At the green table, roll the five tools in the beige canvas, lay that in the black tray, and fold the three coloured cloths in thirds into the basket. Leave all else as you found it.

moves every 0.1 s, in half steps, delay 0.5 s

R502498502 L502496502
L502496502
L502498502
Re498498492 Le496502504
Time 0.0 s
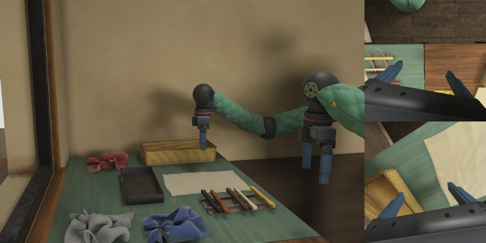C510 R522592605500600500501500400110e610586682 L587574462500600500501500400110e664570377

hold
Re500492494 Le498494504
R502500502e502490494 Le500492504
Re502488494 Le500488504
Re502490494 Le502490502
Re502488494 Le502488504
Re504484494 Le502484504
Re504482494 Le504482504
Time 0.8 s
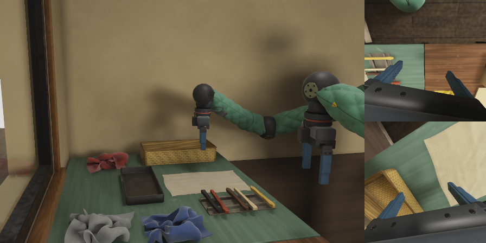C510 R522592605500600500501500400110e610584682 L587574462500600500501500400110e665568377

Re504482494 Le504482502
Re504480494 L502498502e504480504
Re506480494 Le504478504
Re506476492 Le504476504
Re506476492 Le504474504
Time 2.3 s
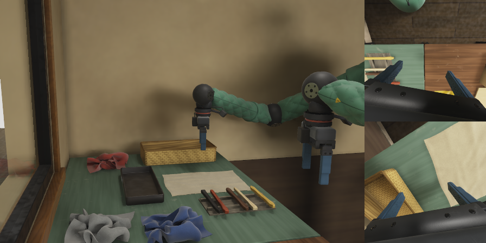C510 R522592605500600500501500400110e617568683 L587574462500600500501500400110e675546376

Re503472488 Le500476508
Re503472488 Le498476508
Re501472488 Le498476508
Re501472486 Le498478508
Re501472486 Le498480510
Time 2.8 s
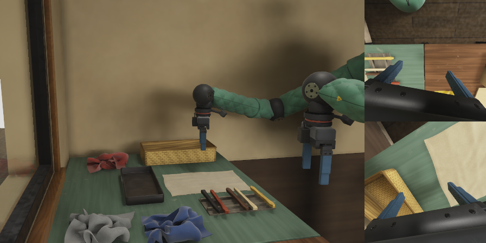C510 R522592605500600500501500400110e620561682 L587574462500600500501500400110e677538376

Re501472486 Le498478510
Re501472486 Le496478510
Re501472484 L502496502e496480510
Re501470484 Le496478510
Re499472484 Le496480510
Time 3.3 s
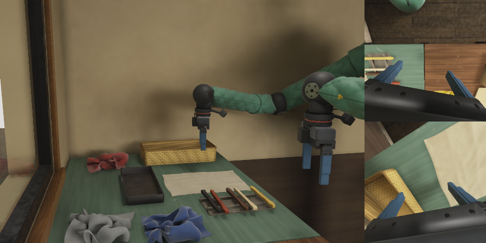C510 R522592605500600500501500400110e622553682 L587574462500600500501500400110e679530376

R502496502e499478484 Le494486510
Re497482484 Le494490508
Re495484486 Le494492508
Re495486486 Le494494508
Re495488486 L502494502e492496508
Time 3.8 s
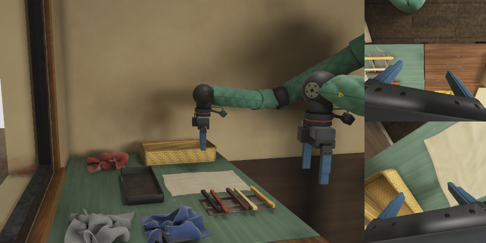C510 R522592605500600500501500400110e624546681 L587574462500600500501500400110e680522377

Le492498508
R502494502
hold
Re493498486 Le492506506
hold
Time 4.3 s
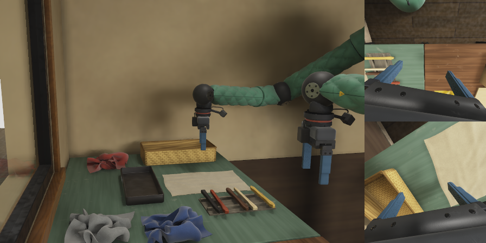C510 R522592605500600500501500400110e625542680 L587574462500600500501500400110e681518378

hold
hold
hold
hold
Re503524472
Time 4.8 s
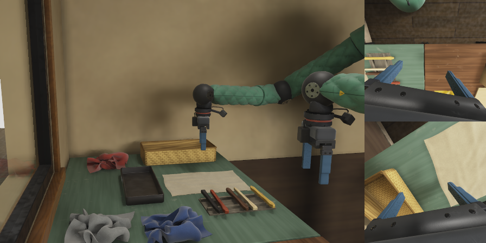C510 R522592605500600500501500400110e625540680 L587574462500600500501500400110e681516378

R502496500e512548453
Re517558443
Re515554441
Re515552437
Re515552433
R502498502e515548429
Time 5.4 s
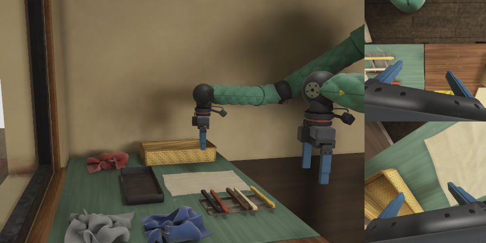C510 R522592605500600500501500400110e627545676 L587574462500600500501500400110e681517378

Re509534442
R502498502
hold
hold
hold
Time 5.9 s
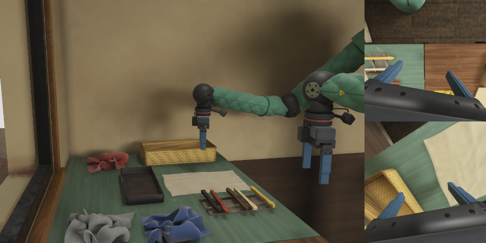C510 R522592605500600500501500400110e633559662 L587574462500600500501500400110e681517378

hold
B503501500
B506501500
B510502500
B513503500
B516503500
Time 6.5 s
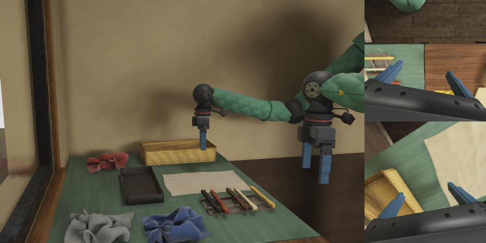C510 R522592605500600500501500400110e634561659 L587574462500600500501500400110e681517378

B520503500
B523504500
B525505500
B528506500
B531506500
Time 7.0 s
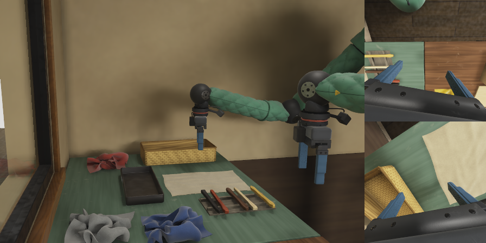C510 R518592604500600500501500400110e629561658 L583574461500600500501500400110e676517377

B532506500
B533507500
B535507500
B536507500
B538507500
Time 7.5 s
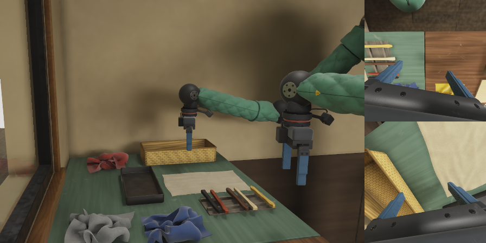C510 R505592602500600500501500400110e615561655 L570573459500600500501500400110e662517374

B538508500
B539508500
B537507499
L504496502 B537507500
B536507500
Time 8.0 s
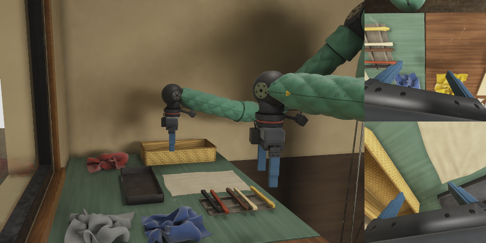C510 R487592598500600500501500400110e597561652 L552573455500600500501500400110e644517370

B534507500
B534507500
B532506500
B529505500
B526505500
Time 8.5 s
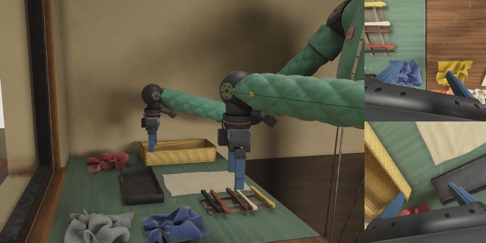C510 R467592594500600500501500400110e578561648 L532574451500600500501500400110e624517366

B524505500
B521504500
B518504500
B514503500
B511502500
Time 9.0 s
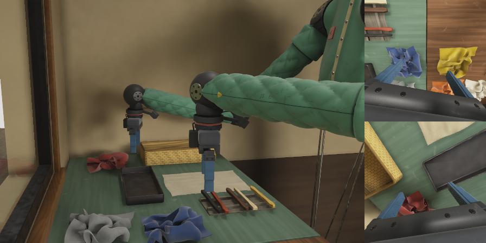C510 R451592591500600500501500400110e562562645 L515574448500600500501500400110e609517363

B508501500
B504501500
hold
hold
L524498533500514500500
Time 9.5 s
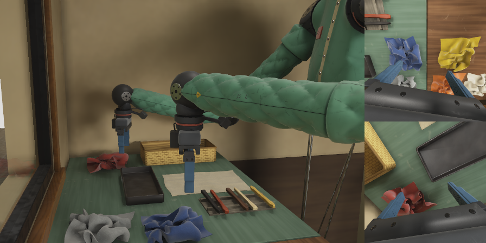C510 R441592589500600500501500400110e553562643 L506574446500600500501500400110e600516361

L541500564500528500500
L548500578500534500500
L547500576500532500500
L549504574500532500500
L549506572500532500500
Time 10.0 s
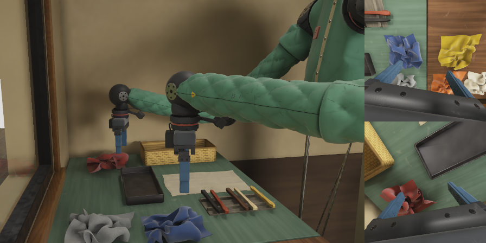C510 R440592588500600500501500400110e552561643 L505573446500600500500500400110e598517361

L549508568500532500500
L547508566500530500500
L545508564500530500500
L543510564500530500500
L541510558500528500500
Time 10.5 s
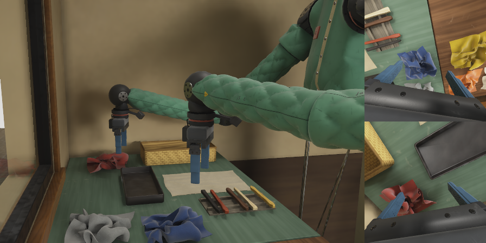C510 R440592588500600500501500400110e552561642 L517575465500600500471500404110e594524366

L541512556500526500500
L540514554500526500500
L540514554500526500500
L536514548500524500500
L536514546500524500500
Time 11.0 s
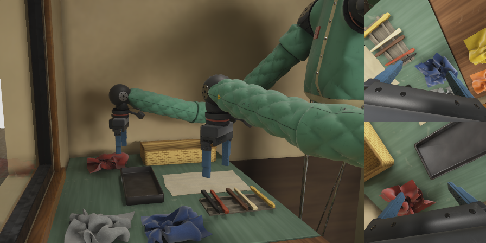C510 R440592588500600500501500400110e552561642 L528578482500600500446500416110e589532373

L536516544500524500500
L536516542500524500500
L532516539500522500500
L530516537500522500500
L530520535500522500500
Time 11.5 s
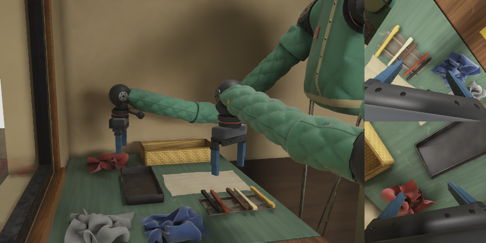C510 R440592588500600500501500400110e552561642 L538582495500600500428500431110e585540380

L529520531500520500500
L529524531500520500500
L527526529500518500500
L525528527500518500500
L525530525500516500500
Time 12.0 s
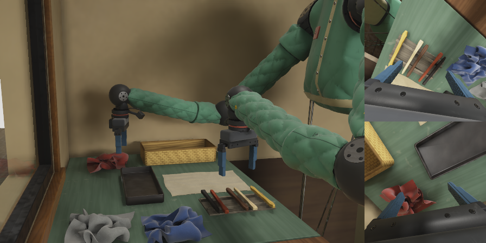C510 R440592588500600500501500400110e552561642 L546587505500600500415500447110e583546386

L523532523500516500500
L525536521500516500500
L521534517500516500500
L519532515500514500500
L512520509
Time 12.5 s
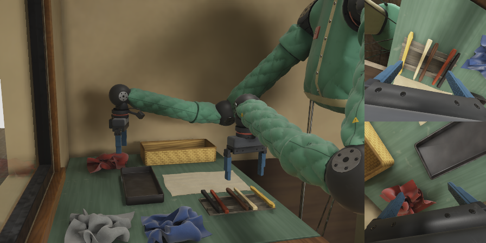C510 R440592588500600500501500400110e552561642 L552594512500600500407500463110e582550391

hold
hold
hold
hold
hold
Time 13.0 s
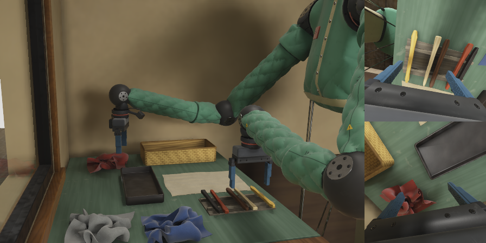C510 R440592588500600500501500400110e552561642 L558604517500600500403500475110e583554394

L502496502
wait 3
L500506502
L500512502
L500516502
L498518502
L498518502
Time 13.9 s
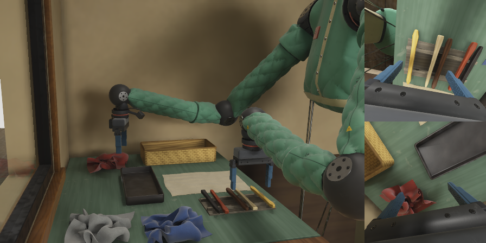C510 R440592588500600500501500400110e552561642 L558604517500600500403500475110e583554394

L502518502
L502518502e496498500
L502520502
L502518500
L502518500
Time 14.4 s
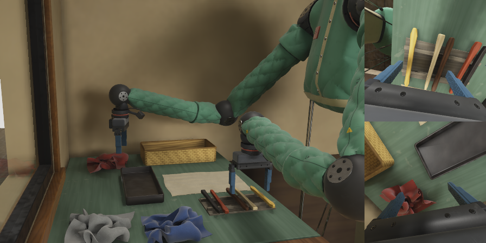C510 R440592588500600500501500400110e552561642 L557608517500600500403500475110e584555395

L502510500
hold
hold
L500496502500502500497
hold
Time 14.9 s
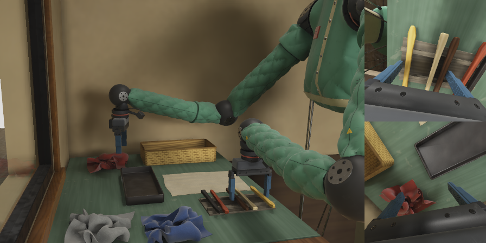C510 R440592589500600500501500400110e552561642 L557614517500600500403500475110e584555395

L502498500500500500500
L502498500500500500497
hold
L502498502500500500497
hold
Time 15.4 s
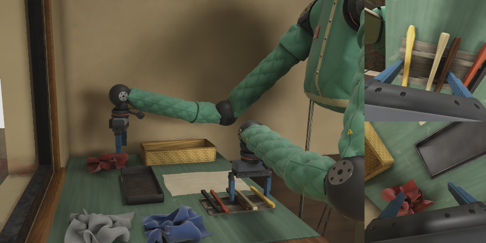C510 R440592589500600500501500400110e552561642 L557614517500600500403500476107e584555395

L502498502500500500497
hold
L502498500500500500497
L502498500
L502498500500500500496
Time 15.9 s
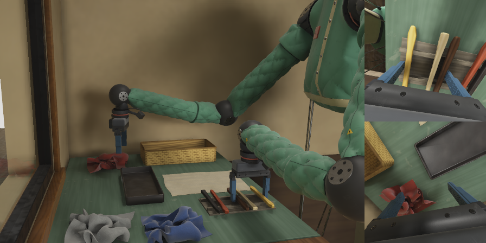C510 R440592588500600500501500400110e552561642 L557614517500600500403500476101e584555395

hold
L502498502500500500497
hold
L502498500500500500497
hold
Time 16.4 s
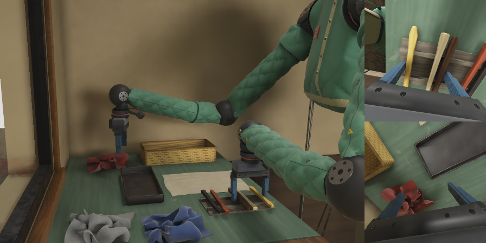C510 R440592588500600500501500400110e552561642 L557614517500600500403500476091e584555395

L502498500500500502497
hold
L502498502500500500497
hold
L500498502500500500497
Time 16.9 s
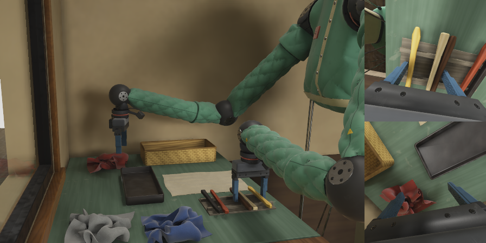C510 R440592589500600500501500400110e552561642 L557614517500600500403501476085e585555395

hold
L502496500500500500496
hold
L502498500500500500497
hold
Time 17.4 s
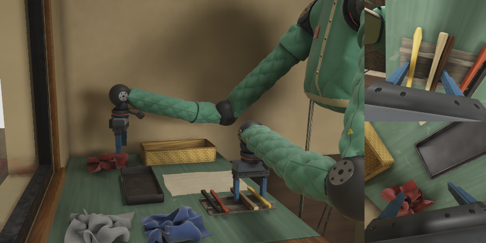C510 R440592589500600500501500400110e552561642 L557614517500600500403500476076e585555395

L502498502500500500497
hold
L502498502500500500497
hold
L502498500498500500497
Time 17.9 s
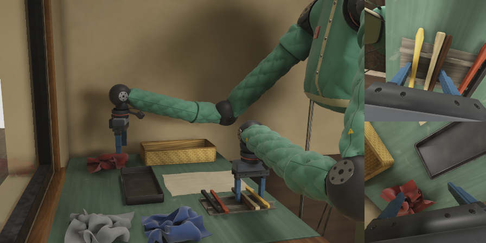C510 R440592588500600500501500400110e552561642 L557614517500600501403500476069e585555395

hold
L502498502500500502497
hold
L502498500500500500496
hold
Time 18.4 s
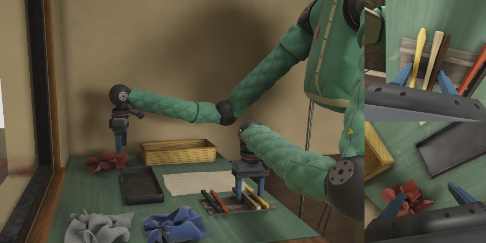C510 R440592588500600500501500400110e552561642 L557614517500600500403500476060e585555395

L500498500500500500497
hold
L502498502500500500497
hold
L502498502500500500497
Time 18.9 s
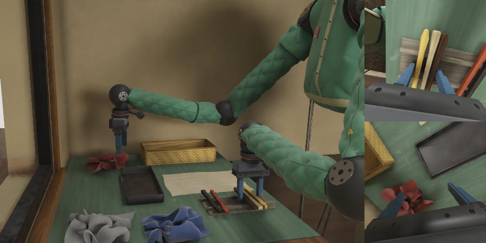C510 R440592588500600500501500400110e552561642 L557614517500600500403500476053e585555395

hold
L502498500500500500497
hold
L502498500500500500497
hold
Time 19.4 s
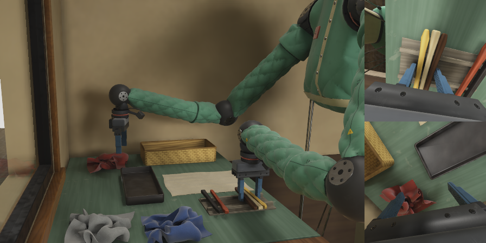C510 R440592589500600500501500400110e552561642 L557614517500600500403500476044e585555395

L502498502500500500497
hold
hold
hold
hold
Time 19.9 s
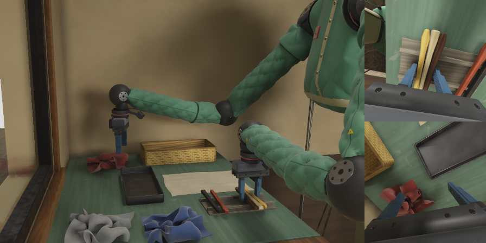C510 R440592589500600500501500400110e552561642 L557614517500600500403500476042e585555395

hold
hold
hold
hold
hold
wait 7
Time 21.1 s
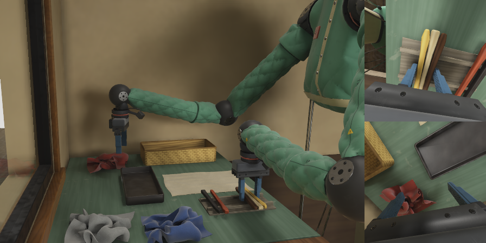C510 R440592589500600500501500400110e552561642 L557614517500600500403500476042e585555395

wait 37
L500488500
L500476500
L498470502498500502497
L498470504
L498474506
L496480506
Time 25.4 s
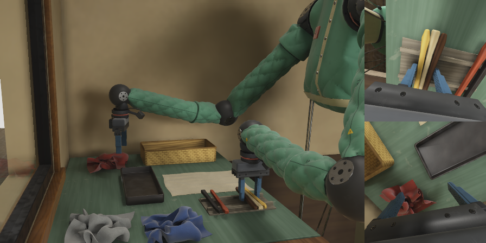C510 R440592589500600500501500400110e552561642 L557613517500600500403500476042e584555395

L490482510
L483486517
L473486529
L466488540
L458488546
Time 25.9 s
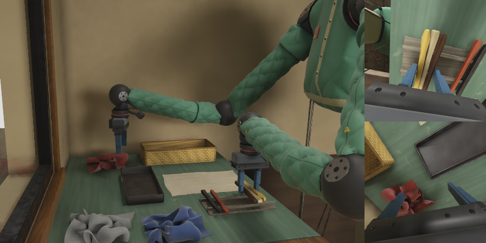C510 R440592589500600500501500400110e552561642 L556607518500600500403500476042e582554396

L454490552
L452490554500498500497
L452492554
L454494552
L456496550500500500497
